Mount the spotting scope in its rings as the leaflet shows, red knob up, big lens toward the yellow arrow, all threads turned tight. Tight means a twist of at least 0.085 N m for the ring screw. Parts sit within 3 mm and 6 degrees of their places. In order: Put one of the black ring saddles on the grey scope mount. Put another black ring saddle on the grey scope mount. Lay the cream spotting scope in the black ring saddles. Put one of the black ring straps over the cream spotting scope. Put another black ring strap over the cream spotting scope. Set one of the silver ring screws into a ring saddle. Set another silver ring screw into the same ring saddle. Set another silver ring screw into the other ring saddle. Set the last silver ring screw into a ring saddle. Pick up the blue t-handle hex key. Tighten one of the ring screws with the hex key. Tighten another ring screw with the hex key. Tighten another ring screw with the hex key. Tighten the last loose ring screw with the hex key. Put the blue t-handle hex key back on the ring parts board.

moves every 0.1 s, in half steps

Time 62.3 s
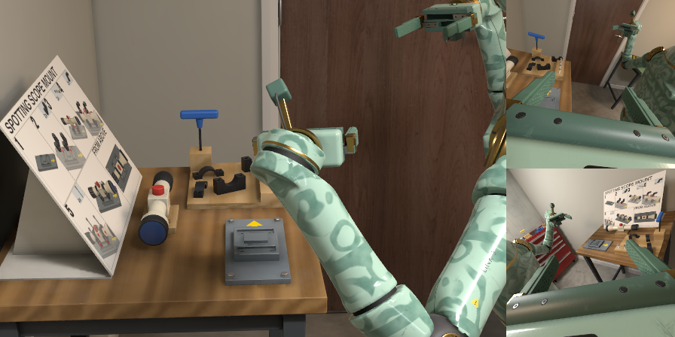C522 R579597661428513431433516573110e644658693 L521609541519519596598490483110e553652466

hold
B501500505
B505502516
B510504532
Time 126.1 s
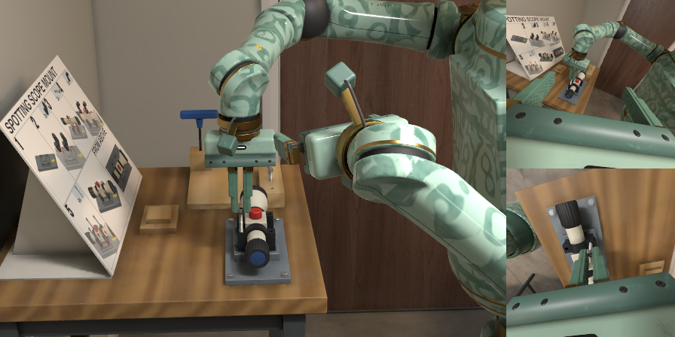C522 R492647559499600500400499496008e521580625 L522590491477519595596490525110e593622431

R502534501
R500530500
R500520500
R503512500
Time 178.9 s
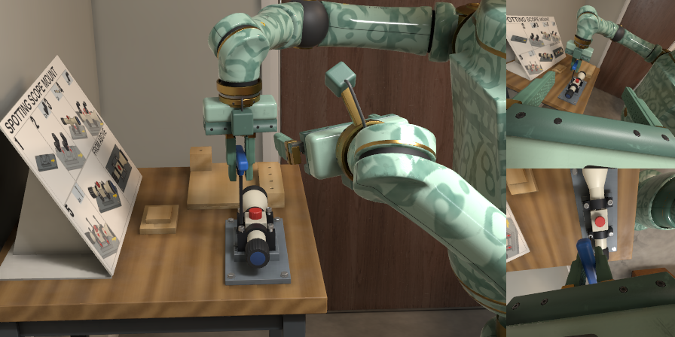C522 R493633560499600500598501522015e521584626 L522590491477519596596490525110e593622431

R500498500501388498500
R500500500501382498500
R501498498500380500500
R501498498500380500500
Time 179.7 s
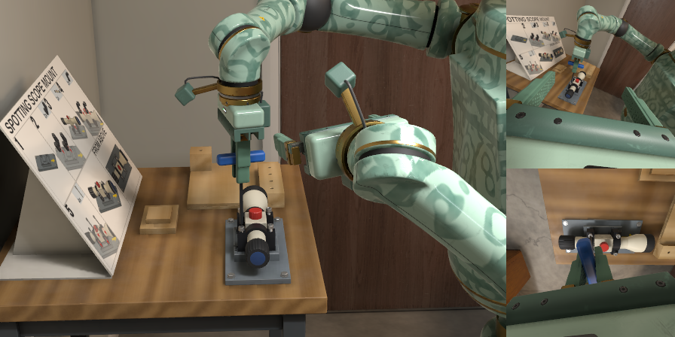C522 R493633559499600500462499592015e522576626 L522590491477519596596490525110e593622431

R500498500501378498500
R503498500500378500500
R503498500500380500500
R502498501500380500500
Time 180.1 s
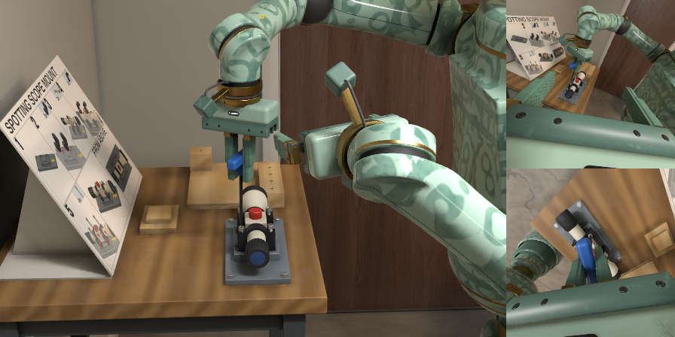C522 R493633559499600500404499528015e523573625 L522590491477519595596490525110e593622431

R502498501501378498500
R502500501501378498500
R502500501501382498500
R502500501500394500500
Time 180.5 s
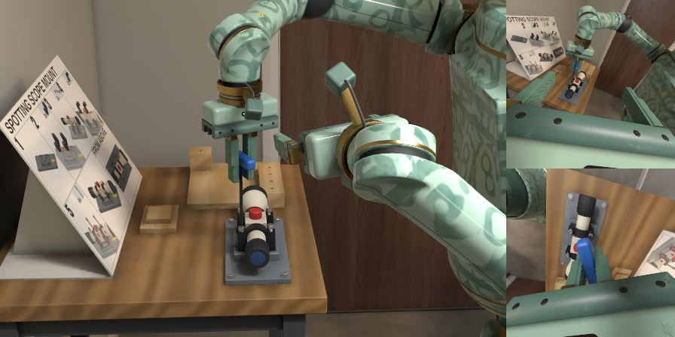C522 R493633559499600500418499443015e523570625 L522590491477519596596490525110e593622431

R501498498500414500500
R500498500500450500500
R502498501501482498500
hold
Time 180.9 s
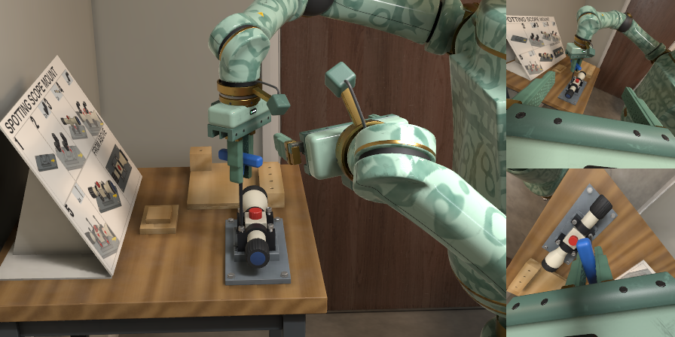C522 R493633559499600500447500415015e523569625 L522590491477519596596490525110e593622431

R500498500500500500500
R500500500
R500504500
R500508503498500499500
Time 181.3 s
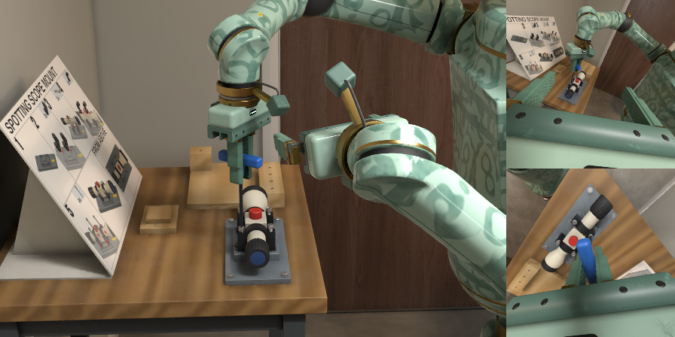C522 R493634559500600500447500415015e523570625 L522590491477519596596490525110e593622431

R500508503
R500506500500510500500
R501504498500542500500e497512500
R501504498500576500500
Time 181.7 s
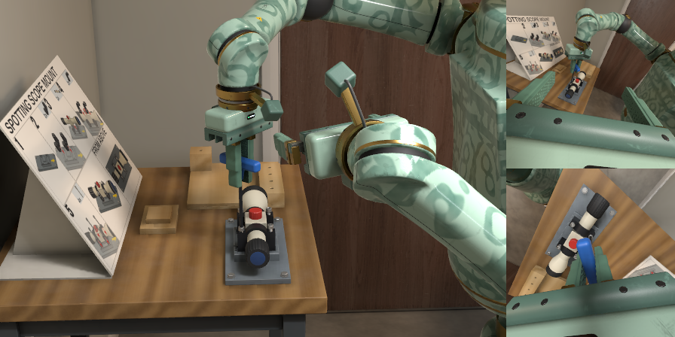C522 R492635559500600500431500428015e523571625 L522590491477519596596490525110e593622431

R502502501500602500500
R500502500500616500500
R500502500500620500500
R500502500499620502500
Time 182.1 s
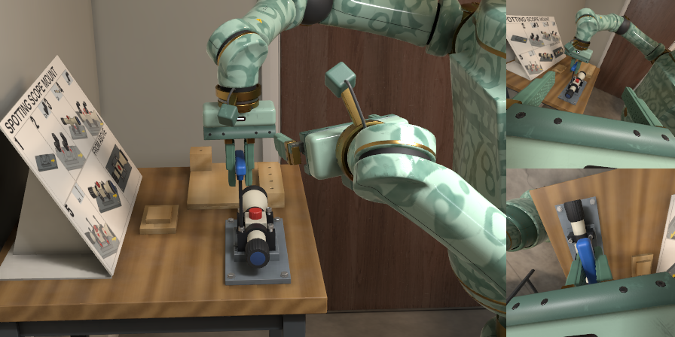C522 R492635559500600500400500503015e522573625 L522590491477519596596490525110e593621431

R502500501499620502500
R500500500500622500500
R500500500500622500500e496520502
R500500500500620500500
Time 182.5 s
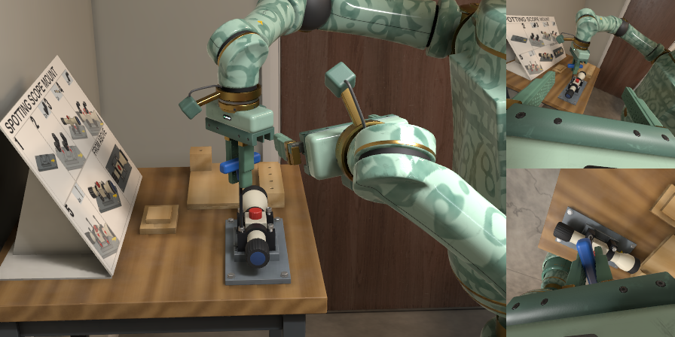C522 R492635559499600500440500580015e522576626 L522590491477519595596490525110e593622431

R499500502499620502500
R499500502499622502500
R500500503500622500500
R500500500500620500500
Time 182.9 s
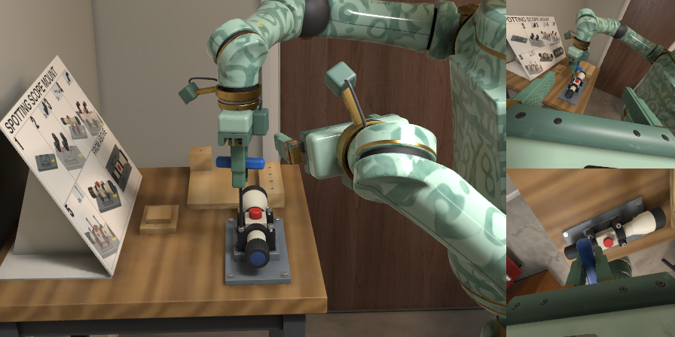C522 R492635560500600500525500597015e521580626 L522590491477519595596490525110e593622431

R502500501500620500500
R502500501502622501500
R502500501500622500500
R500500503500618500500e497528498
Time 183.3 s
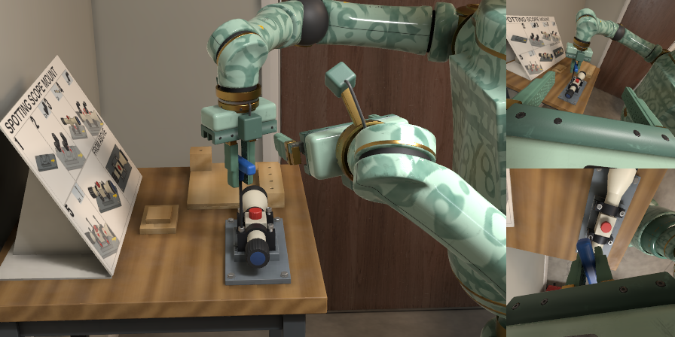C522 R492635560500600500591500541015e521583626 L522590491477519596596490525110e593622431

R500500503500610500500
R502500501500594500500
R502500501500558500500
hold
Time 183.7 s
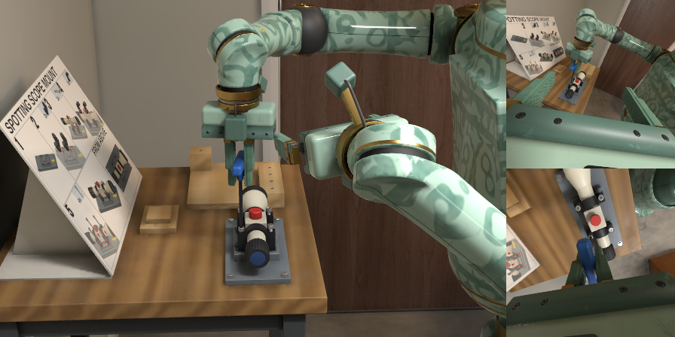C522 R492635560500600499599500487015e521588626 L522590491477519596596490525110e593622431

hold
hold
hold
R500492500502488501500
R502484501502474501500
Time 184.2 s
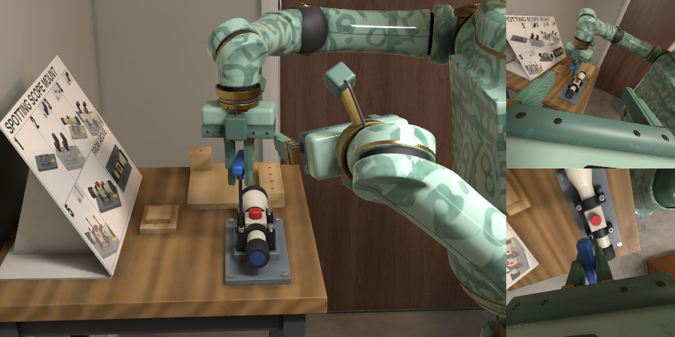C522 R492634560500600500600500493015e521587626 L522590491477519596596490525110e593622431

R502484501502450501500
R503492500500426500500
R501496498500404500500
R500498500500388500500
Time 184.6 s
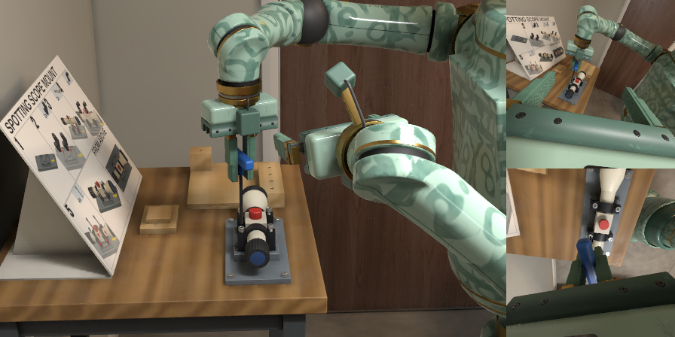C522 R493633560499600500587500549015e521583626 L522590491477519596596490525110e593622431

R500498500500380500500
R500498500500380500500
R500498500500380500500
R500500500500380500500
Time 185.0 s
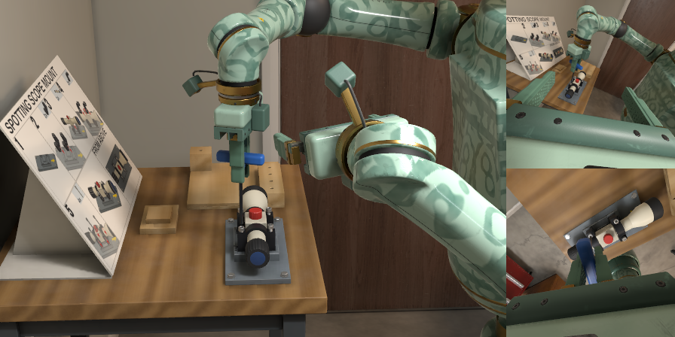C522 R492633559499600500517500599015e521579626 L522590491477519596596490525110e593622431

R501498498500378500500
R501498498500378500500
R502498501500378500500
R502498501500380500500
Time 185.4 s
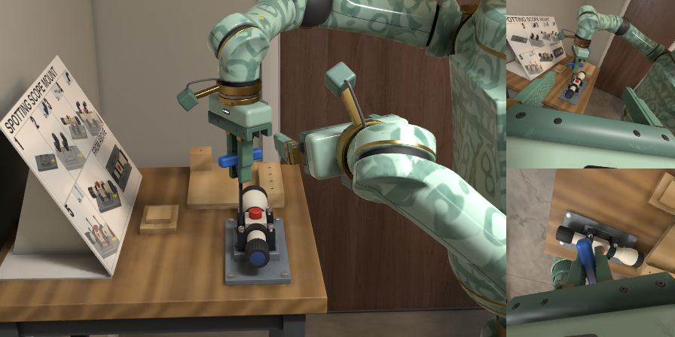C522 R492633559499600500433500574015e522575626 L522590491477519596596490525110e593622431

R502500501500380500500
R501500498500378500500e501496498
R503500500500378500500
R502498501500380500500
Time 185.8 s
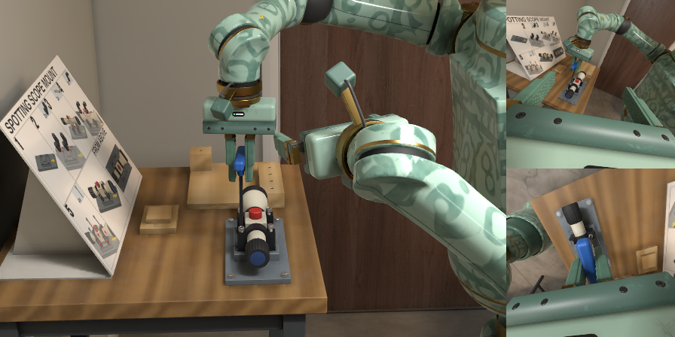C522 R493633559499600499400499495015e523573626 L522590491477519596596490525110e593621431

R502498501502378501500
R502500501503382500500
R500498500501396498500
R502498501501414498500
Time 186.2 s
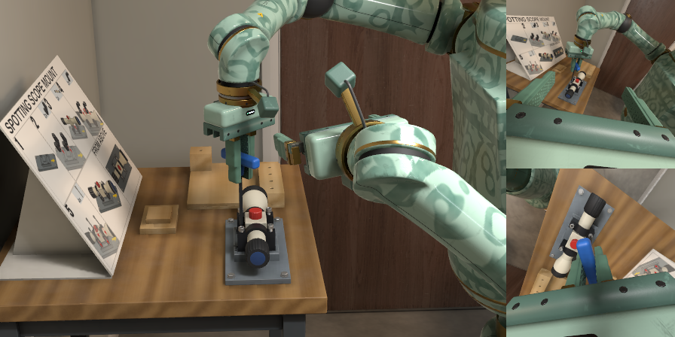C522 R493633559499600500435499424015e523570625 L522590491477519596596490525110e593621431

R502500501500450500500
R503500500500482500500
hold
R500498500
R500498500500500500500
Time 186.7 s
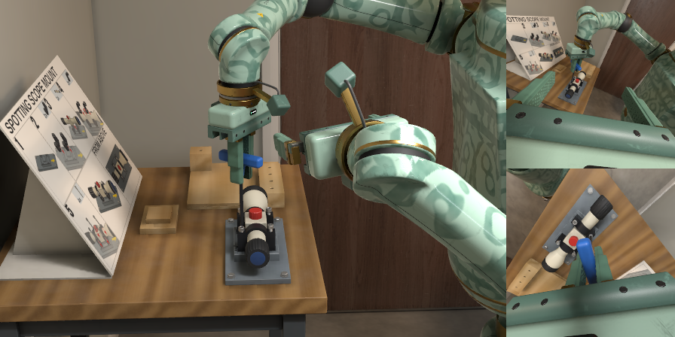C522 R493633559500600500447500415015e523570625 L522590491477519596596490525110e593621431

R499502502
R499506502498500499500
R499508502
R502506501500508500500
